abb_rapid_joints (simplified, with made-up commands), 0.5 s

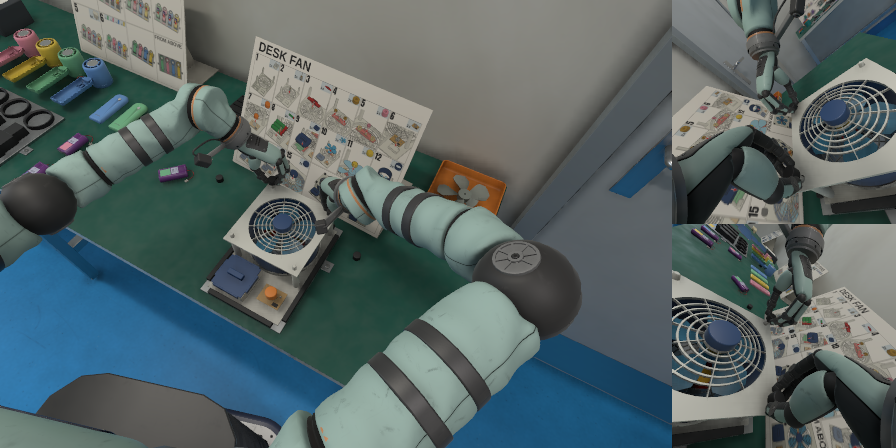R joints 102 68 -112 101 -107 23 -156, 570 -205 102, 4 3 -100, 82 57 5, 10, tips 13 25 104, 18 48 105, 3 48 105. L joints 81 12 -41 44 -122 80 112, 611 -70 114, 1 -5 -100, -17 98 -5, 11, tips 13 -26 104, 18 -51 105, 3 -49 105. Torso joints 225. Base. Camera 127 -276 738, 54 7 -84, 19 -98 4
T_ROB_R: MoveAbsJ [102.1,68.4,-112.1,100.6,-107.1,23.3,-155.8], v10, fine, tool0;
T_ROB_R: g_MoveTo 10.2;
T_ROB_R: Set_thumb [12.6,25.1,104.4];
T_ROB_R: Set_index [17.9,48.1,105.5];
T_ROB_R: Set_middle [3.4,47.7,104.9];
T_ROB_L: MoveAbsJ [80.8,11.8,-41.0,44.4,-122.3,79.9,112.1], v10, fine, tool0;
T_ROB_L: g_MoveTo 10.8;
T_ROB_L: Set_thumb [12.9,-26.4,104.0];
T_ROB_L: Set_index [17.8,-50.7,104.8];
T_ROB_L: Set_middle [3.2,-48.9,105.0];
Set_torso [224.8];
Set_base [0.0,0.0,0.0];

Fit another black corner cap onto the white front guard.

T_ROB_R: MoveAbsJ [102.1,68.4,-112.1,100.6,-107.0,23.3,-155.8], v10, fine, tool0;
T_ROB_R: g_MoveTo 17.2;
T_ROB_R: Set_thumb [12.3,21.0,104.6];
T_ROB_R: Set_index [18.2,51.9,105.8];
T_ROB_R: Set_middle [3.2,51.7,105.4];
T_ROB_L: MoveAbsJ [79.9,11.2,-41.1,43.4,-122.1,78.7,111.3], v30, fine, tool0;
T_ROB_L: g_MoveTo 0.0;
T_ROB_L: Set_thumb [13.1,-33.2,102.0];
T_ROB_L: Set_index [17.4,-46.1,103.2];
T_ROB_L: Set_middle [3.4,-46.9,104.2];
Set_base [0.1,0.0,0.0];
